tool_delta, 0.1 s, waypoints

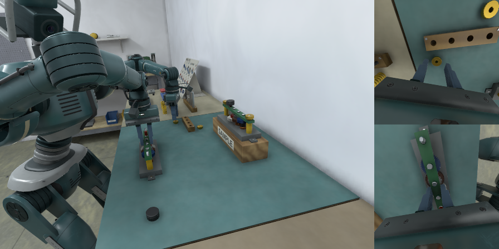R -170 312 650, 0 100 0, -98 0 -22, 21. L -89 342 978, 0 100 0, -13 0 -99, 41. Base. Camera 384, -3 37 93, 100 8 0

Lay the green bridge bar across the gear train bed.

R500500501500500500510 L500500519 B500500500
